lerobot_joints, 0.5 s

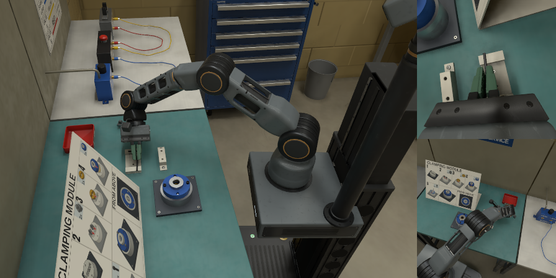R joints 21 54 75 40 79 46, 569 -70 29, -7 71 -70, 100 9 -1, 5. Torso joints 505. Base. Camera 390 777 903, -5 -73 -68, -100 3 4
{"j1.pos": 21.2, "j2.pos": 54.1, "j3.pos": 74.5, "j4.pos": 40.2, "j5.pos": 79.0, "j6.pos": 45.8, "grip.pos": 5, "t1.pos": 505.0, "forward.pos": 0.0, "left.pos": 0.0, "turn_left.pos": 0.0}

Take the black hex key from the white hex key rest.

{"j1.pos": 16.3, "j2.pos": 35.5, "j3.pos": 95.2, "j4.pos": 37.7, "j5.pos": 60.3, "j6.pos": 32.8, "grip.pos": 0, "t1.pos": 505.0, "forward.pos": 0.0, "left.pos": 0.0, "turn_left.pos": 0.0}
